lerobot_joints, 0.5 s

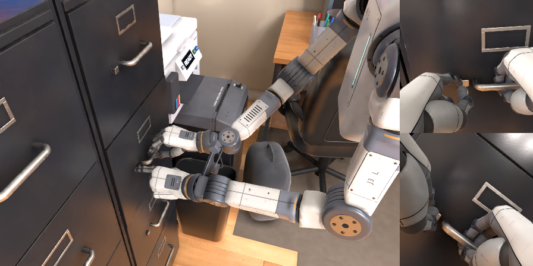R joints 29 6 -72 57 111 46 -63, 546 32 121, 68 10 -73, 72 10 69, 0, tips 16 50 120, 20 59 125, 4 50 125, -12 52 122, -28 62 109. L joints -1 6 -9 81 33 -13 10, 503 96 108, 43 -51 -74, -90 -28 -33, 0, tips 33 -78 95, 22 -116 119, 5 -41 64, -10 -38 59, -22 -37 54. Torso joints 657. Camera 228 624 762, 23 -73 -64, -96 -29 -1
{"right_j1.pos": 29.1, "right_j2.pos": 5.8, "right_j3.pos": -72.2, "right_j4.pos": 56.6, "right_j5.pos": 111.3, "right_j6.pos": 46.5, "right_j7.pos": -63.4, "right_grip.pos": 0, "right_thumb_x.pos": 16.1, "right_thumb_y.pos": 50.3, "right_thumb_z.pos": 120.2, "right_index_x.pos": 20.1, "right_index_y.pos": 58.8, "right_index_z.pos": 124.5, "right_middle_x.pos": 3.9, "right_middle_y.pos": 49.6, "right_middle_z.pos": 124.6, "right_ring_x.pos": -12.3, "right_ring_y.pos": 52.1, "right_ring_z.pos": 121.7, "right_little_x.pos": -27.6, "right_little_y.pos": 62.5, "right_little_z.pos": 109.1, "left_j1.pos": -1.4, "left_j2.pos": 6.1, "left_j3.pos": -9.3, "left_j4.pos": 81.1, "left_j5.pos": 32.6, "left_j6.pos": -13.5, "left_j7.pos": 10.2, "left_grip.pos": 0, "left_thumb_x.pos": 32.7, "left_thumb_y.pos": -77.6, "left_thumb_z.pos": 94.8, "left_index_x.pos": 21.9, "left_index_y.pos": -116.4, "left_index_z.pos": 118.7, "left_middle_x.pos": 5.4, "left_middle_y.pos": -40.5, "left_middle_z.pos": 63.8, "left_ring_x.pos": -10.1, "left_ring_y.pos": -37.6, "left_ring_z.pos": 58.8, "left_little_x.pos": -22.2, "left_little_y.pos": -37.5, "left_little_z.pos": 54.3, "t1.pos": 656.8}

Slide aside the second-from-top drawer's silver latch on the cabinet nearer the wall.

{"right_j1.pos": 23.2, "right_j2.pos": 10.7, "right_j3.pos": -74.0, "right_j4.pos": 68.9, "right_j5.pos": 112.0, "right_j6.pos": 52.8, "right_j7.pos": -68.4, "right_grip.pos": 0, "right_thumb_x.pos": 19.3, "right_thumb_y.pos": 72.8, "right_thumb_z.pos": 107.3, "right_index_x.pos": 19.8, "right_index_y.pos": 42.6, "right_index_z.pos": 118.0, "right_middle_x.pos": 4.9, "right_middle_y.pos": 41.5, "right_middle_z.pos": 120.4, "right_ring_x.pos": -11.8, "right_ring_y.pos": 47.5, "right_ring_z.pos": 119.5, "right_little_x.pos": -26.7, "right_little_y.pos": 60.3, "right_little_z.pos": 108.7, "left_j1.pos": -10.3, "left_j2.pos": 18.6, "left_j3.pos": -12.9, "left_j4.pos": 90.5, "left_j5.pos": 41.1, "left_j6.pos": -10.9, "left_j7.pos": 11.6, "left_grip.pos": 0, "left_thumb_x.pos": 32.9, "left_thumb_y.pos": -78.1, "left_thumb_z.pos": 94.3, "left_index_x.pos": 43.6, "left_index_y.pos": -99.2, "left_index_z.pos": 122.6, "left_middle_x.pos": 5.5, "left_middle_y.pos": -40.1, "left_middle_z.pos": 64.6, "left_ring_x.pos": -9.5, "left_ring_y.pos": -38.0, "left_ring_z.pos": 59.0, "left_little_x.pos": -21.8, "left_little_y.pos": -37.7, "left_little_z.pos": 55.1, "t1.pos": 657.5}
